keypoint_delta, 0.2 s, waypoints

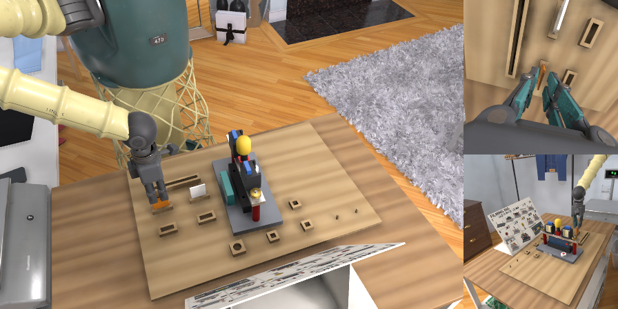R -238 801 622, 0 100 0, 32 0 -95, 19. Base. Camera 894, -3 73 69, 100 4 0

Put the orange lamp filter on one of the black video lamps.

R501511501499501499499501499 B500500500
